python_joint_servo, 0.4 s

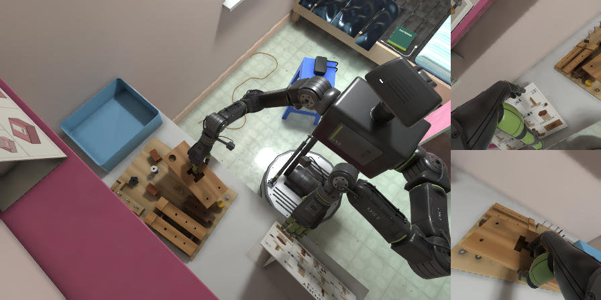R joints 9 41 15 111 46 -81 11, 473 -398 125, 11 13 -98, 99 -8 10, 24, tips 14 23 124, 14 78 125, 6 45 63, -10 43 56, -22 42 51. L joints 112 19 -81 110 78 -98 89, 427 -4 352, 0 0 -100, -100 0 0, 96, tips 15 12 123, 21 -106 124, 4 -106 125, -13 -107 122, -28 -104 102. Torso joints 405. Base. Camera 681 -89 1261, -27 -24 -93, -67 74 1
right.servo_j([0.152, 0.711, 0.265, 1.942, 0.802, -1.413, 0.185])
right.gripper.move(0.024)
right.move_thumb(0.014, 0.023, 0.124)
right.move_index(0.014, 0.078, 0.125)
right.move_middle(0.006, 0.045, 0.063)
right.move_ring(-0.010, 0.043, 0.056)
right.move_little(-0.022, 0.042, 0.051)
left.servo_j([1.957, 0.330, -1.415, 1.914, 1.362, -1.716, 1.551])
left.gripper.move(0.096)
left.move_thumb(0.015, 0.012, 0.123)
left.move_index(0.021, -0.106, 0.124)
left.move_middle(0.004, -0.106, 0.125)
left.move_ring(-0.013, -0.107, 0.122)
left.move_little(-0.028, -0.104, 0.102)
torso.move(0.405)
base.move(0.000, 0.000, 0.000)

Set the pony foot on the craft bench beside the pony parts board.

right.servo_j([-0.132, 0.728, 0.568, 1.899, 1.091, -1.400, -0.106])
right.gripper.move(0.008)
right.move_thumb(0.018, 0.060, 0.110)
right.move_index(0.020, 0.038, 0.111)
right.move_little(-0.021, 0.041, 0.051)
left.servo_j([1.957, 0.331, -1.415, 1.913, 1.362, -1.716, 1.548])
